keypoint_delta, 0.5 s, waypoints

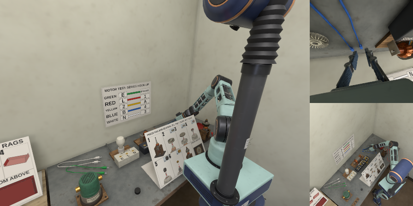R 136 618 1128, -67 67 32, -43 0 -90, 29. Base. Camera 671, 1 34 94, 100 -2 0

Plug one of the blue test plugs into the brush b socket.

R482529507501499501501499501 B500500500
